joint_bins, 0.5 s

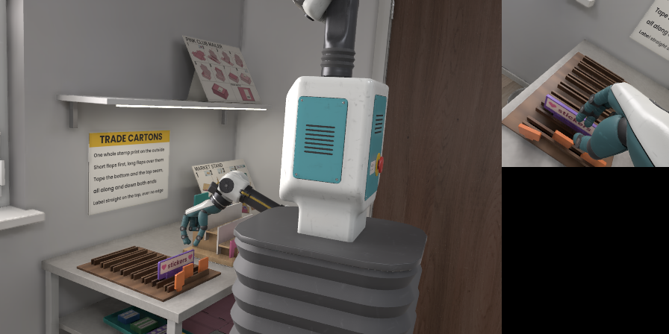R joints 2 18 113 26 -74 14, 458 -259 137, 2 25 -97, 100 -2 1, 15, tips 15 32 125, 24 62 126, 6 62 125, -10 40 66, -21 40 59. Torso joints 451. Base. Camera -242 906 575, 40 -90 -15, -91 -41 6

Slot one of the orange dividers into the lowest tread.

119 80 122 99 135 107 41 128 128 128 128 128 128 128 128 128 128 128 128 128 128 128 128 128 128 128
